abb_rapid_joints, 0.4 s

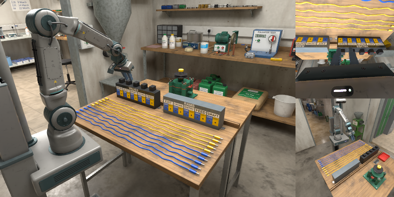R joints 3 -3 9 123 12 31 -20, 503 68 283, 47 15 -87, -29 96 0, 22. Torso joints 492. Base. Camera -186 -860 664, 61 68 -41, 73 -68 -4
MoveAbsJ [3.1,-2.7,8.6,123.4,12.3,30.8,-20.3], vmax, fine, tool0;
g_MoveTo 22.0;
Set_torso [492.0];
Set_base [0.0,0.0,0.0];

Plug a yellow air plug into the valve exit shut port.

MoveAbsJ [-1.5,4.4,12.8,121.0,19.9,28.1,-35.6], vmax, fine, tool0;
Set_base [-0.2,0.0,0.0];
